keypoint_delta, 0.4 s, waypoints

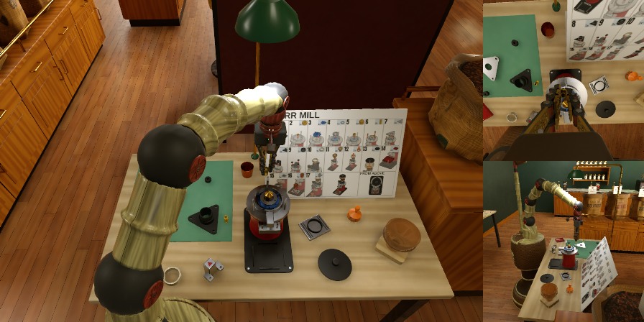R 74 807 695, -1 100 -1, 100 1 1, 11. Base. Camera 1084, -1 75 67, 100 1 0

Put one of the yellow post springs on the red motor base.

R510506502513500501491499501 B500500500
